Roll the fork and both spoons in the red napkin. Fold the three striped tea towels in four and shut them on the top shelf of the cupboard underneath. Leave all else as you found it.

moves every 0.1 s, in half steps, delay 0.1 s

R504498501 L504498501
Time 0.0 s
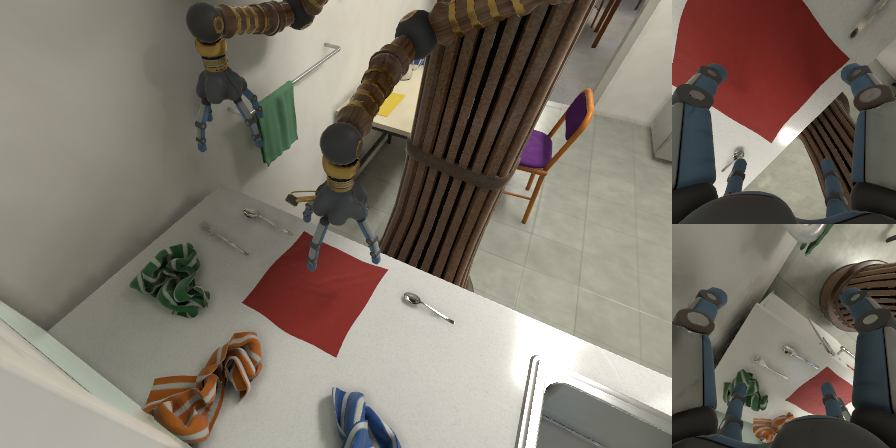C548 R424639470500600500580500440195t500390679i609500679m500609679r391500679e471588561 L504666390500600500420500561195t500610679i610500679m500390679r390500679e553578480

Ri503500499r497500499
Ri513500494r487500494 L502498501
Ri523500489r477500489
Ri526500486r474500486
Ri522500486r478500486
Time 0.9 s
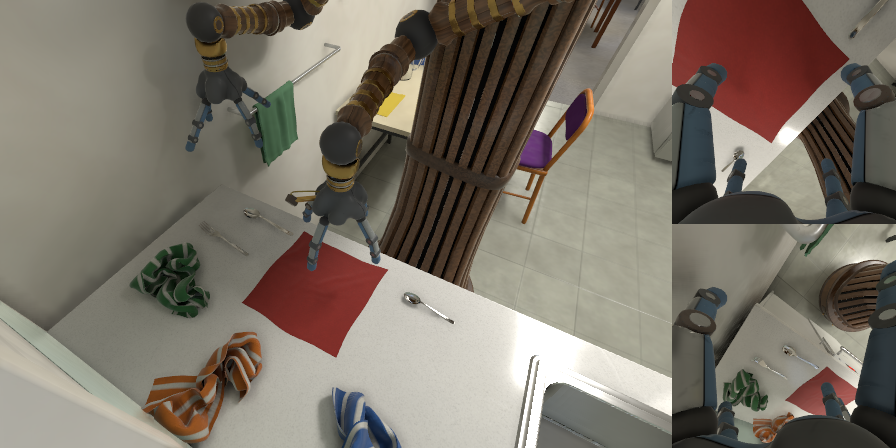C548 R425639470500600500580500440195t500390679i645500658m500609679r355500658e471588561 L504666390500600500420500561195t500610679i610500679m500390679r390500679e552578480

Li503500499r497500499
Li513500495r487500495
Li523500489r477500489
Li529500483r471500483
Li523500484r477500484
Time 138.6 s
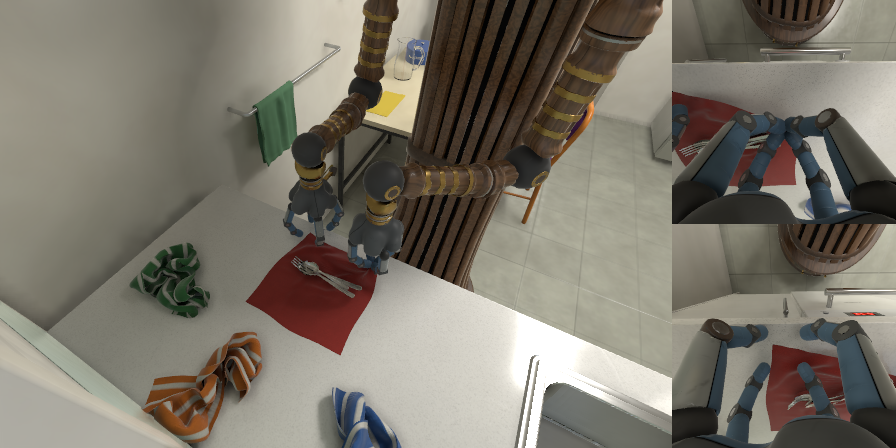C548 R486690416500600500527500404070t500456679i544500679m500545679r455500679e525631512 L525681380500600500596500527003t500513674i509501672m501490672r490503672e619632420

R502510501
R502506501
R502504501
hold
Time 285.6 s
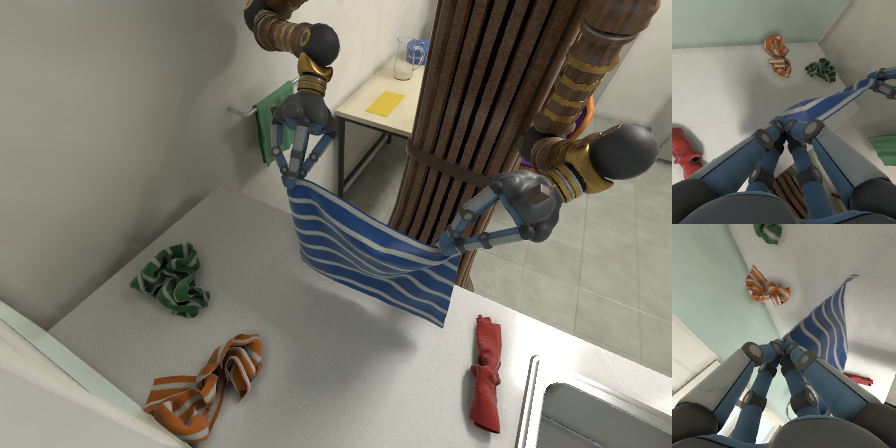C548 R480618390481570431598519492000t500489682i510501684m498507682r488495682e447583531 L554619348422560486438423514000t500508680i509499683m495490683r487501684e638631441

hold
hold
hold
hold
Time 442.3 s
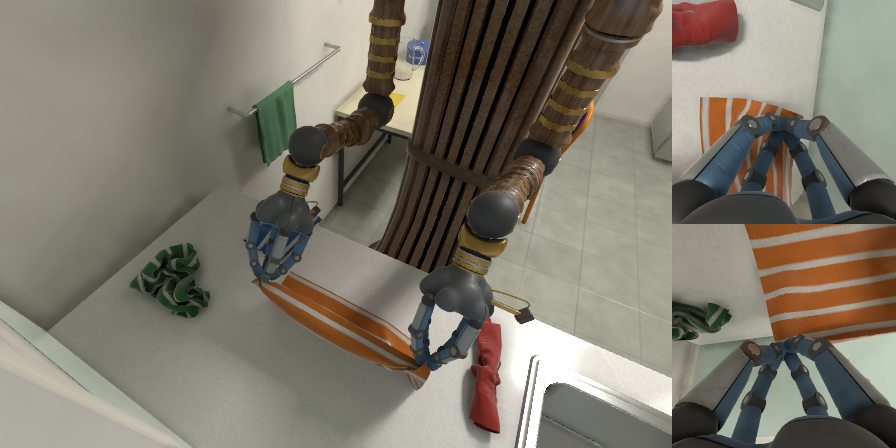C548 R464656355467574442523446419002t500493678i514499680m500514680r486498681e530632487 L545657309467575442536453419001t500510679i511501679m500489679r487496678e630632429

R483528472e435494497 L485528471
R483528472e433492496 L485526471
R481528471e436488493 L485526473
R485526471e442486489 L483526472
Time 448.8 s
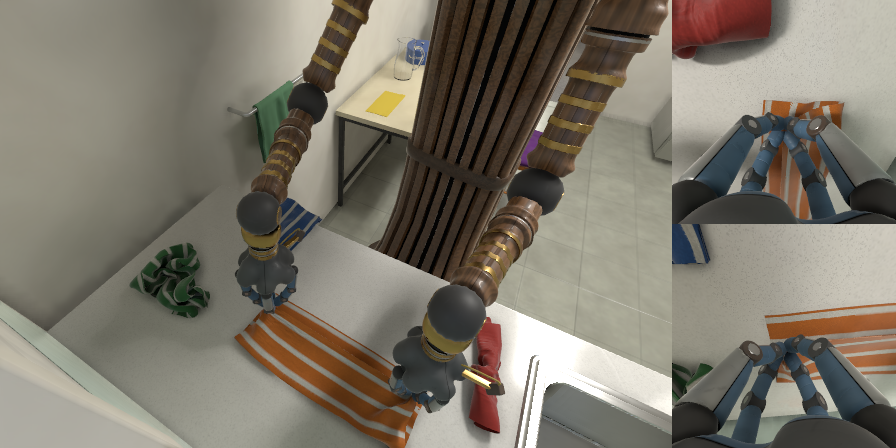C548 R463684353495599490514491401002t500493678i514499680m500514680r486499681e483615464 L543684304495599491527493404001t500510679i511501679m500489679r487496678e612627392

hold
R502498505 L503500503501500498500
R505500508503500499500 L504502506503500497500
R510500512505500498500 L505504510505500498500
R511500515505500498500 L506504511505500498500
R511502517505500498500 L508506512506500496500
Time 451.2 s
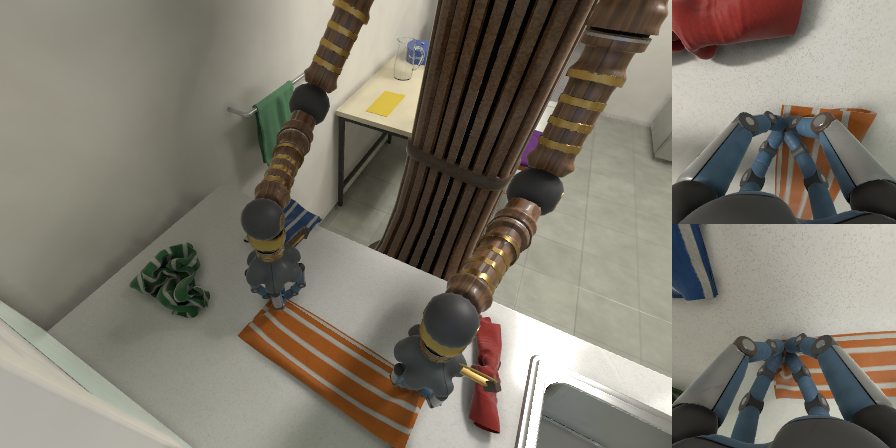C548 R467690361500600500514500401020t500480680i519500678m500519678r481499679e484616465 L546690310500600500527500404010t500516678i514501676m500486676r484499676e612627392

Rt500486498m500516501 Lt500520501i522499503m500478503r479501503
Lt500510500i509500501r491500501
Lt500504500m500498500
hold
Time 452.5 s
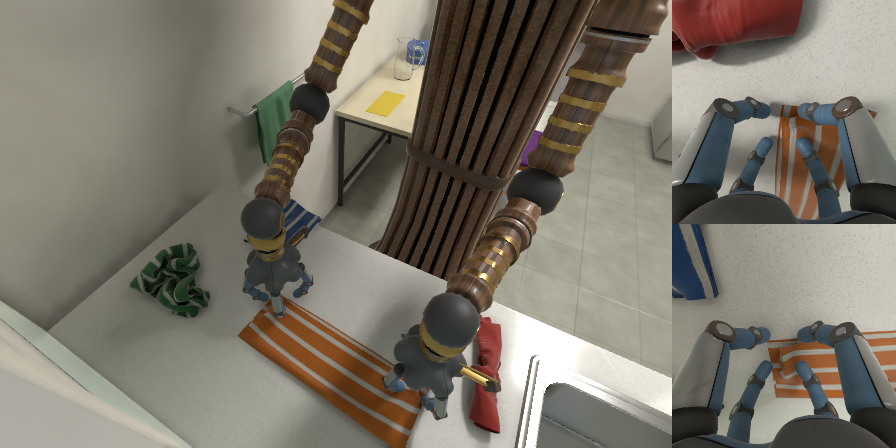C548 R467689361500600500514500401060t500460679i540500679m500540679r461500679e484616465 L546690310500600500527500404060t500540679i540500679m500460679r460500679e612627392

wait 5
R502496501
L502496501
hold
R501498503
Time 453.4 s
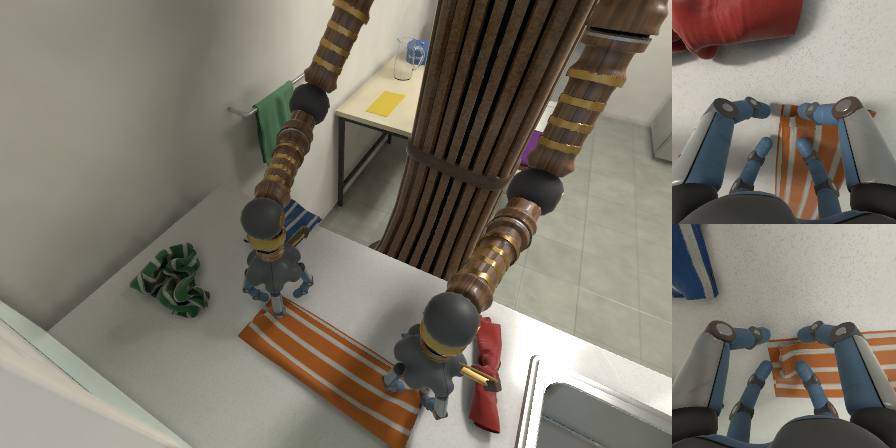C548 R467689361500600500514500401060t500460679i540500679m500540679r461500679e484616465 L546689310500600500527500404060t500540679i540500679m500460679r460500679e612627392

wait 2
R501490503 L501490503
R501478503 L501478503
R501466503 L499466502
R501458503 L502458501
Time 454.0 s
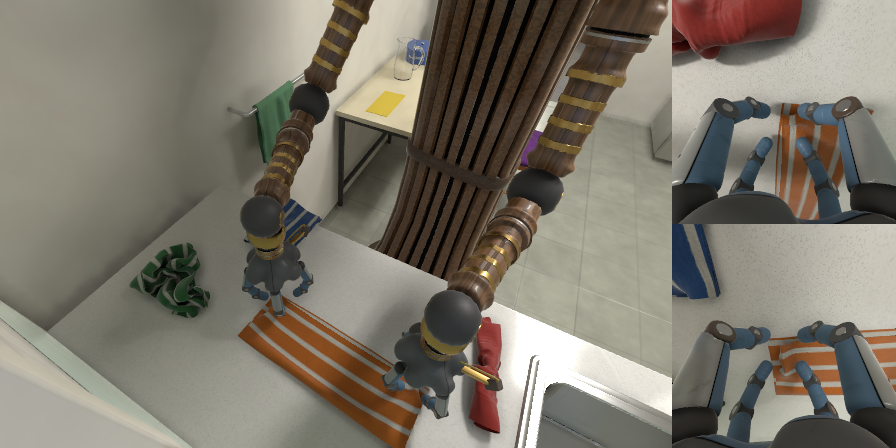C548 R467687361500600499514499401060t500460679i540500679m500540679r461500679e483616465 L546687310500600500527500404060t500540679i540500679m500460679r460500679e612627392

R499454502 L502454501
R499456502 L501456503
R501460503 L499462502
R502466501 L501468503
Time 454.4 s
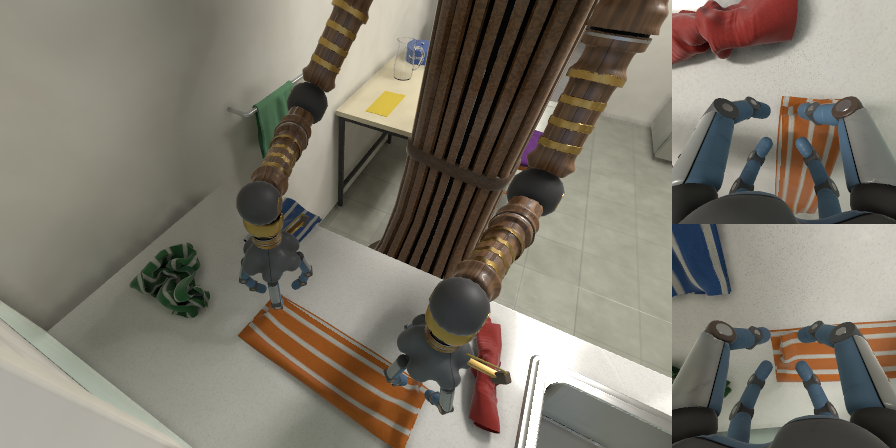C548 R467678361500600499514499401060t500460679i540500679m500540679r461500679e482615465 L546678310500600499527499404060t500540679i540500679m500460679r460500679e611626390

R501476503 L502476501
R501484503 L502482501
R501492503
L501496503
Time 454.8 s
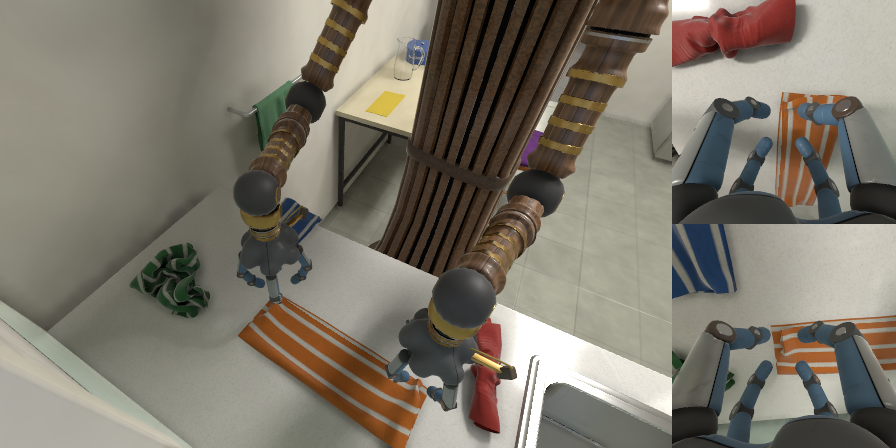C548 R467672361500600499514499401060t500460679i540500679m500540679r461500679e481614464 L546673310500600500527499404060t500540679i540500679m500460679r460500679e611626389

hold
hold
R501498498500496500500t500495500i505500500m500505500r495500500 L499500504500492500500t500505500i505500500m500495500r495500500
R498498495499492502500 L498500506500482500500
R495498492499486502500r495500500 L495500509500474500500t500504500
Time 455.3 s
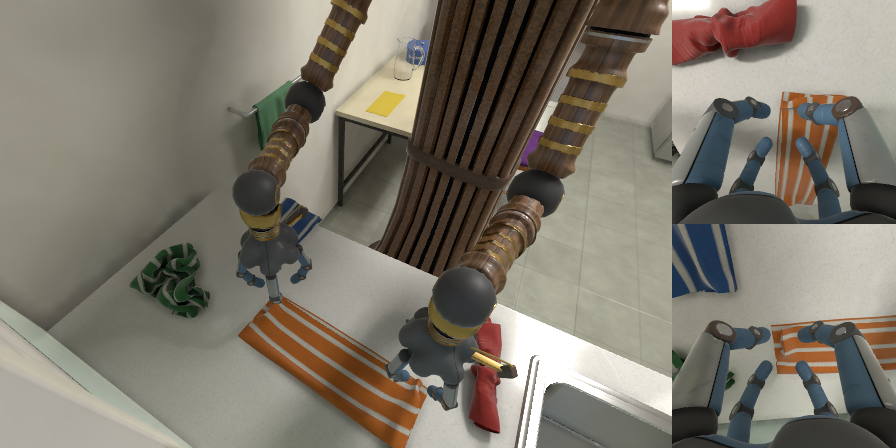C548 R467672361500600500514500401060t500460679i540500679m500540679r461500679e481614464 L546672310500600500527500404061t500540679i540500679m500460679r460500679e611626389

R492496488500482500500 L492500510500468500500
R490496486500480500500e475478482 L491500512500464500500
R490498486500480500500 L491500512500464500500
R492498486498480499500 L491500512500464500500
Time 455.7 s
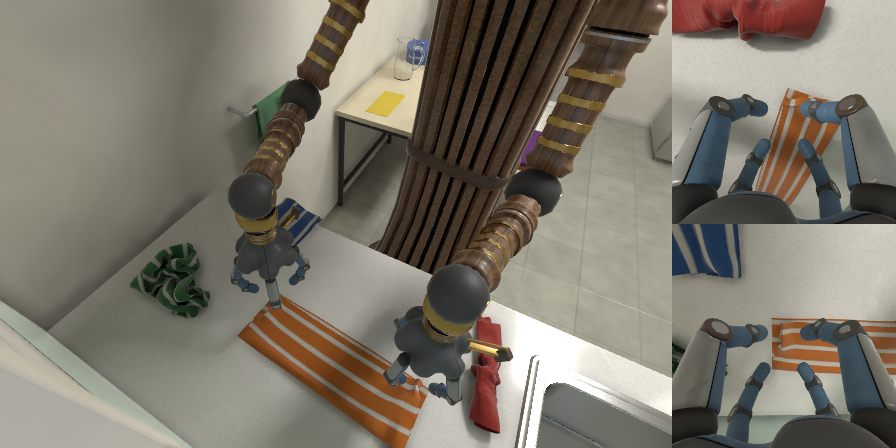C548 R465672358500600500527500404070t500455679i545500679m500544679r455500679e477611462 L544673312501600500550500414070t500545679i545500679m500455679r455500679e610626390

R494496487498480499500 L492500510499464502500
R492496486500480500500 L491500512499464502500
R490496486500480500500 L491500512500464500500
R492498488500480500500 L492500510500464500500
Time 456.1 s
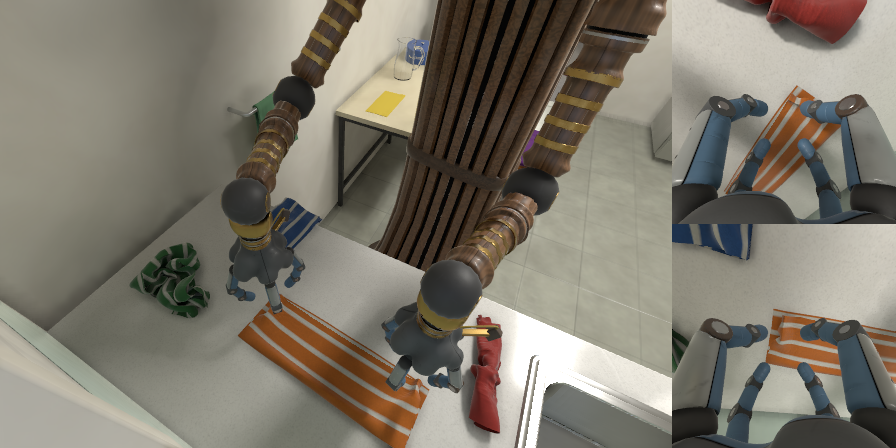C548 R463672354500600500541500409070t500455679i545500679m500544679r455500679e474608459 L542673314500600500572500431070t500545679i545500679m500455679r455500679e609626391

R492496486500480500500 L491500512500464500500
R492498486500482500500 L491500512500464500500
R492498486498482499500 L493500512500464500500
R494496489498480499500 L493500512500464500500
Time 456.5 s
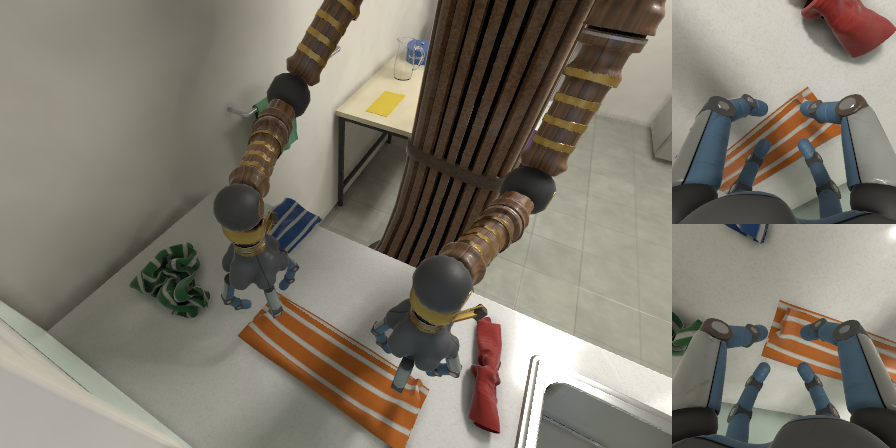C548 R461672351500600500555500416070t500455679i545500679m500544679r455500679e472604455 L539673316500600500589500454070t500545679i545500679m500455679r455500679e608626392

R495496492499480502500 L491500512500464500500
R492498493499480502500 L492500510500464500500
R493498491500480500500 L492500510500464500500
R495498490500480500500 L492500510500464500500
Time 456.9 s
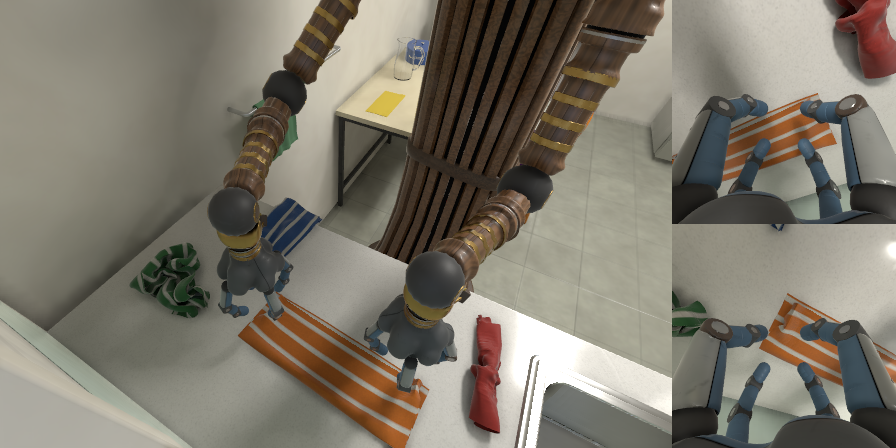C548 R459671349500600500567500426070t500455679i545500679m500544679r455500679e470602453 L537674318501600500598499480070t500545679i545500679m500455679r455500679e607626393

R495498492500480500500 L491500512499464502500
R495498492498480499500 L491500512499464502500
R495498492498482499500 L491500512500464500500
R495498492500482500500 L489500511500464500500
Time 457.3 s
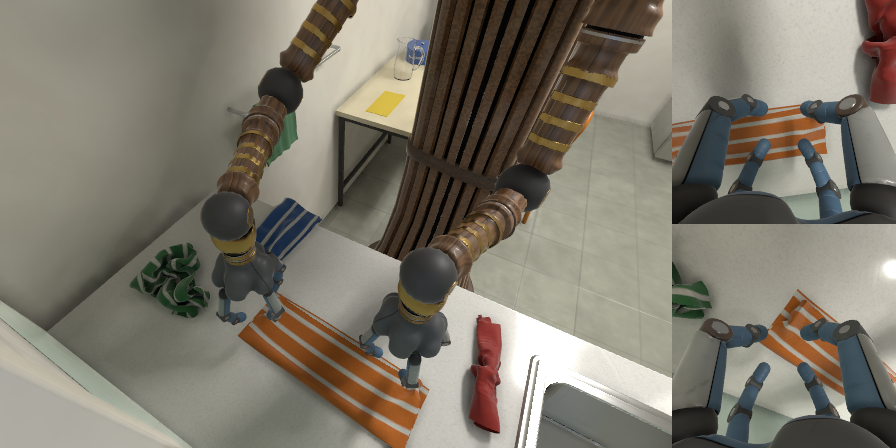C548 R458671346501600500578499437070t500455679i545500679m500544679r455500679e468599451 L535674320500600500600500508070t500545679i545500679m500455679r455500679e606626395

R493498491500480500500 L489500511500464500500
R493498491500480500500 L487502512500464500500
R495498492499480502500 L481502516500464500500
R495496490499480502500 L478502517500464500500
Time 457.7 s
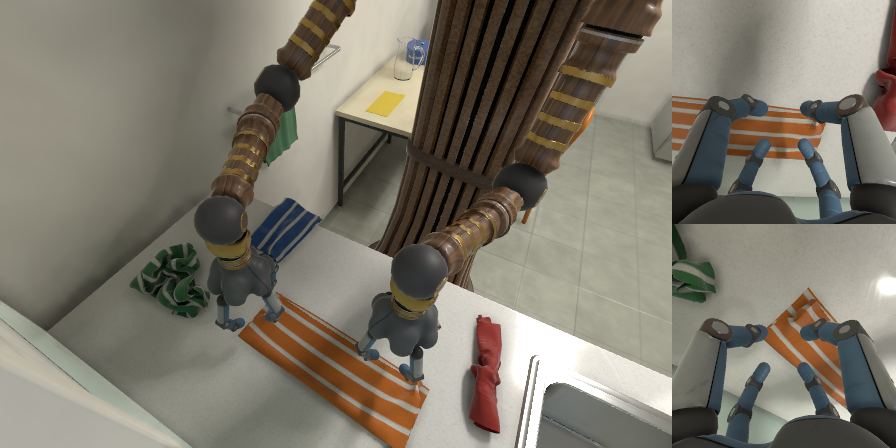C548 R456672344501600500585499447070t500455679i545500679m500544679r455500679e467596448 L533675322501600500595500532070t500545679i545500679m500455679r455500679e604626395

R495496492500480500500e490478481 L478500517499466502500
R495498492500482500500e490476481 L481502516499466502500
R495498492498482499500e496482481 L481502516502464501500
R495498492498480499500 L480502518502464501500
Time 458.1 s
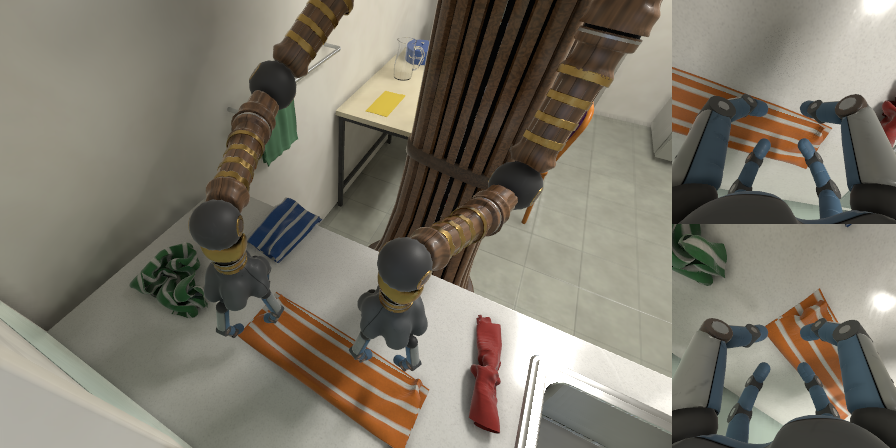C548 R454672341500600500593500462070t500455679i545500679m500544679r455500679e465593445 L527675326500600500581500559070t500545679i545500679m500455679r455500679e602626396

R495498492500480500500 L480502518500464500500
R495498492500480500500 L479502516500464500500
R495496490500480500500 L479502516499464502500
R495496492499480502500 L481502516499464502500
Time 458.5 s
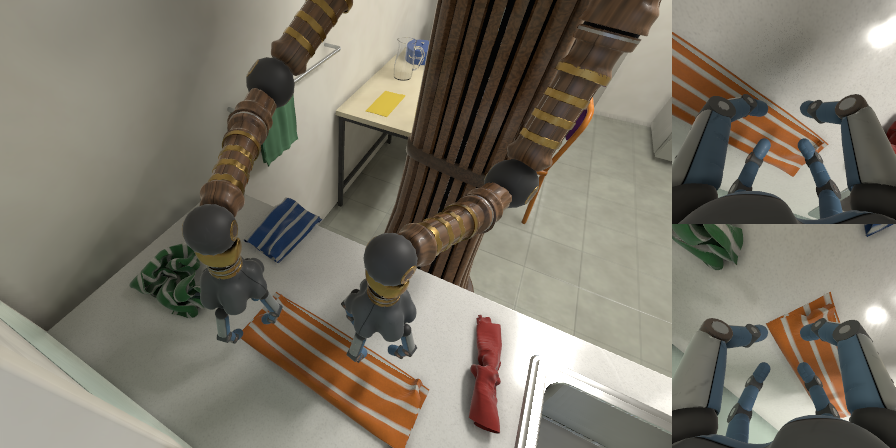C548 R453672339501600500597499475070t500455679i545500679m500544679r455500679e464590443 L523676329501600500564499577070t500545679i545500679m500455679r455500679e600625397

R497496492499480502500 L481502516500464500500
R498498493500482500500 L479500516500464500500
R497498492500482500500 L479502516500464500500
R497498492500480500500 L480502518499464502500
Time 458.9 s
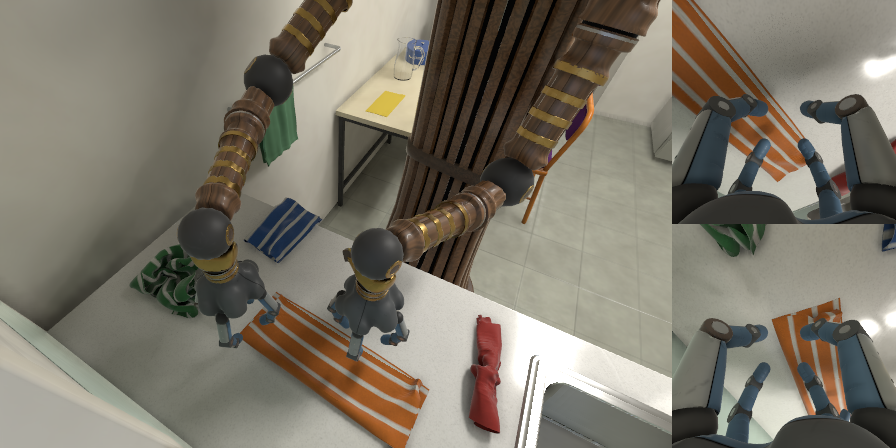C548 R451672337501600500600499492070t500455679i545500679m500544679r455500679e464588440 L518677333500600500537500593070t500545679i545500679m500455679r455500679e598625398

R498498493500480500500 L481502516499464502500
R498498493498480499500 L481502516500464500500
R498498495497482501500 L482502514500468500500
R498498499499488502500 L489500511500480500500
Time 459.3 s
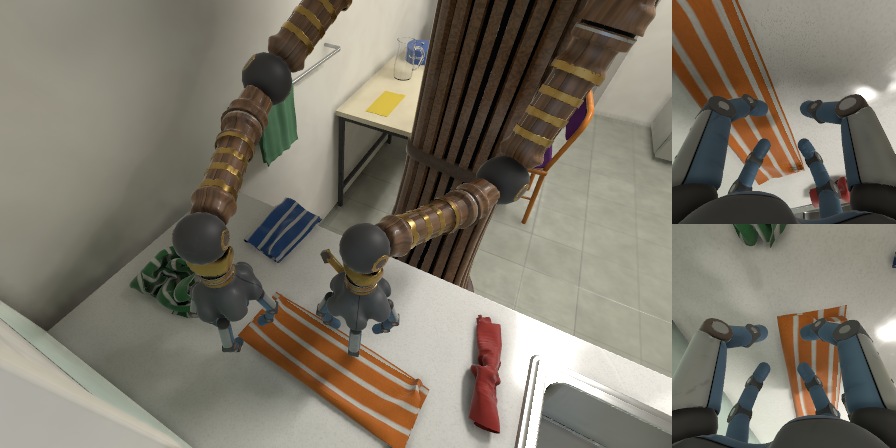C548 R450672335501600500600499507070t500455679i545500679m500544679r455500679e464585437 L513678336500600500510500600070t500545679i545500679m500455679r455500679e595624399

R502496501500496500500
hold
hold
hold
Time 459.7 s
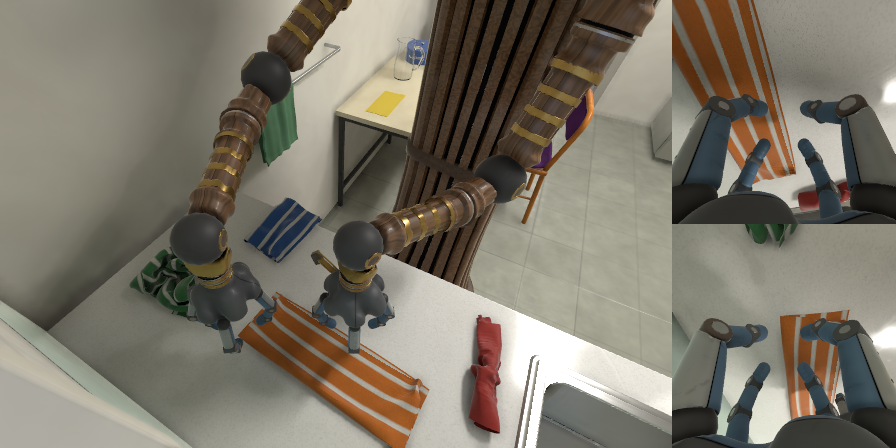C548 R450671334501600500599499512070t500455679i545500679m500544679r455500679e464585437 L511678337500600500500500600070t500545679i545500679m500455679r455500679e594624399

hold
L502498501
hold
L503498499
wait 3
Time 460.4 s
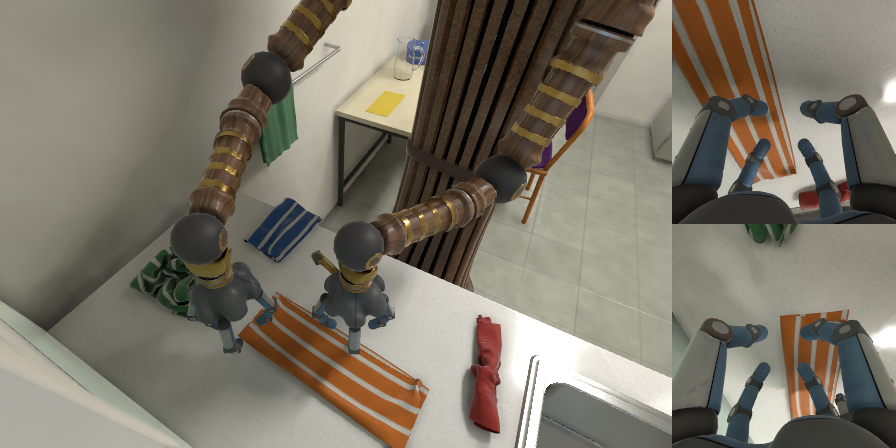C548 R450671334501600500599499512070t500455679i545500679m500544679r455500679e464585437 L511678337500600500501500600070t500545679i545500679m500455679r455500679e594624399

R501498498500492500500 L498512506500484500500
R498498495500484500500 L493526508500470500500
R498498495500482500500 L491528507499468502500
R498498495500486500500 L493522506499472502500
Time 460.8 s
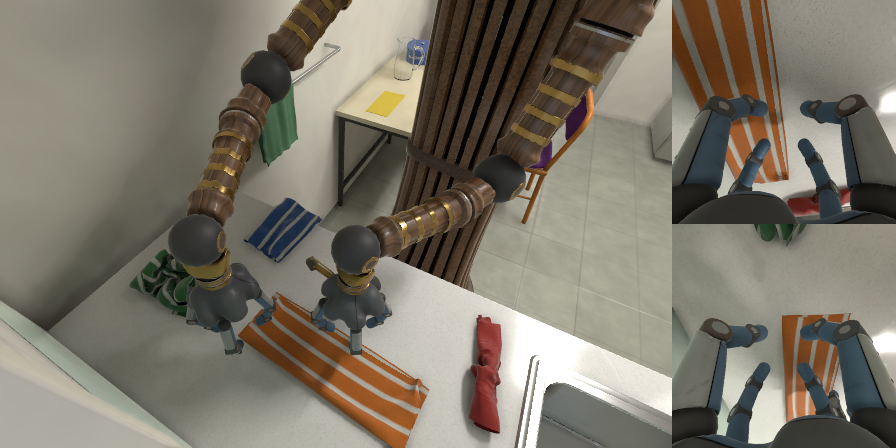C548 R450671333501600500598499518070t500455679i545500679m500544679r455500679e464584436 L510681338501600501490500599070t500545679i545500679m500455679r455500679e594624399

R501498498499490502500 L496518505500480500500
R502498501499492502500 L499512504500488500500
R502498501
hold
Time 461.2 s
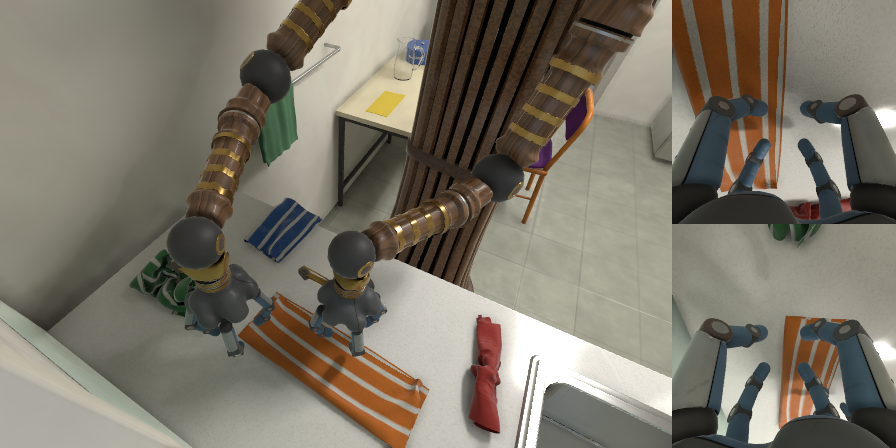C548 R449672332501600500596499527070t500455679i545500679m500544679r455500679e464583435 L509686338500600501473500596070t500545679i545500679m500455679r455500679e593624400

hold
hold
L502502501
L502506501
L502510501
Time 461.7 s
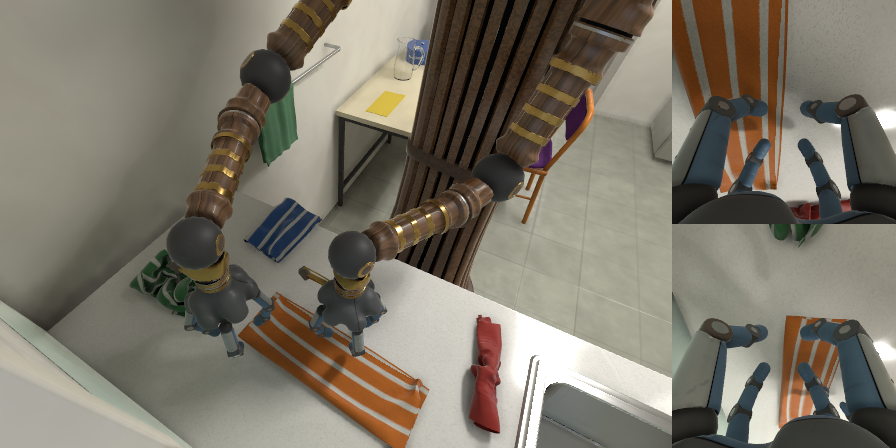C548 R449672332501600500596499527070t500455679i545500679m500544679r455500679e464583435 L509686338500600500473500596070t500545679i545500679m500455679r455500679e593624400

L502514501
L502516501
L502516501
L501514498
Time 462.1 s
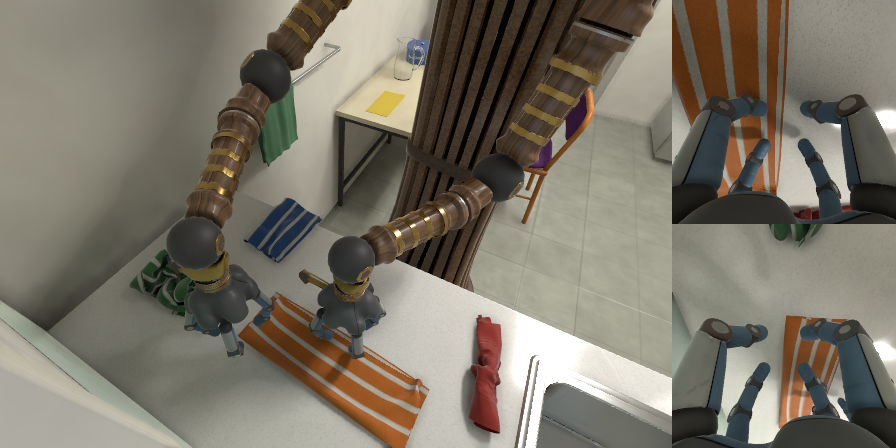C548 R449672332501600500596499527070t500455679i545500679m500544679r455500679e464583435 L509689338500600501474500596070t500545679i545500679m500455679r455500679e593624400

L503510499
L502506501
L502506501
hold
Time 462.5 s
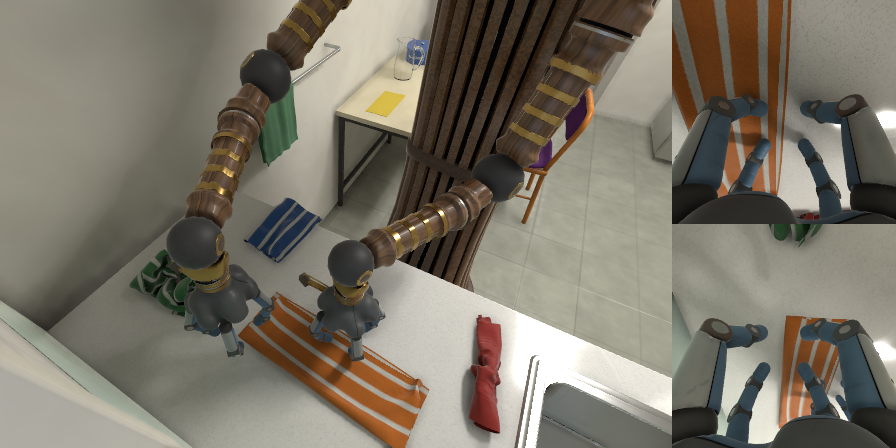C548 R449672332501600500596499527070t500455679i545500679m500544679r455500679e464583435 L508692338500600500473500596069t500545679i544500679m499456678r455500679e593624400

Lm501499501
Li501499500
hold
L503504503
Lm502498501
Lt500497500i499499500m501501501r502500500
L502504501t500495500i496500500m501503501r505500500
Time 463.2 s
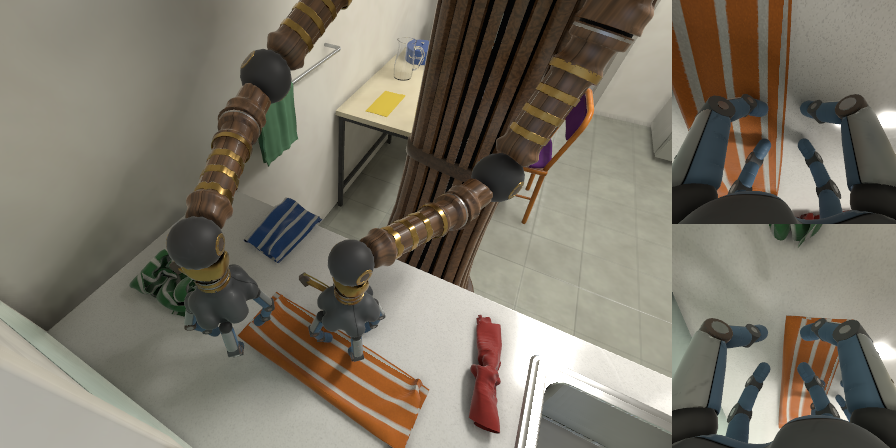C548 R449672332501600500596499527070t500455679i545500679m500544679r455500679e464583434 L508692338500600500473500596069t500545679i544500678m499456678r455500679e593624400

L501504498t500495500
L501504498t500495500i496500500m501504500r505500500
L501504498t500495500i496500500m501504500r505500500
Lt500495500i496499501r505500500
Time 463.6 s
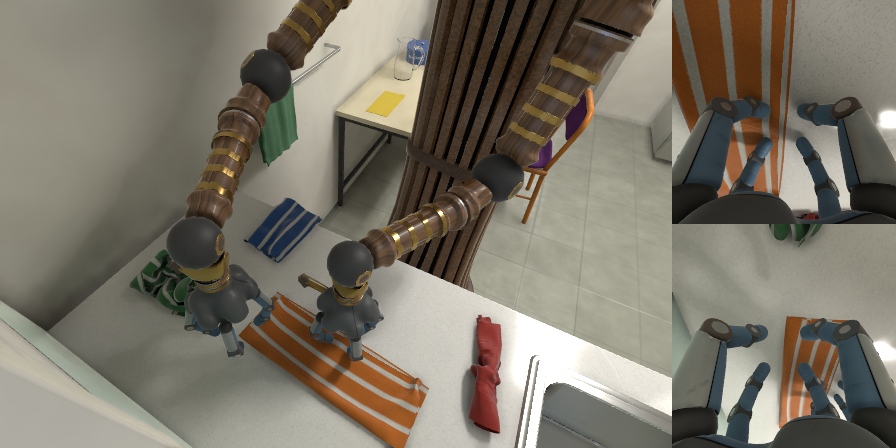C548 R449672332501600500596500527070t500455679i545500679m500544679r455500679e464583434 L508692337500600500473500596060t500539679i541501678m499460678r460500679e593623399

L501502498t500495500i496499501m501503501r505500500
Lt500495500i496499500m501503501r505500500
L501502498t500495500i495499500m501503501r505500500
Lt500495500i495499500m501504501r505500500
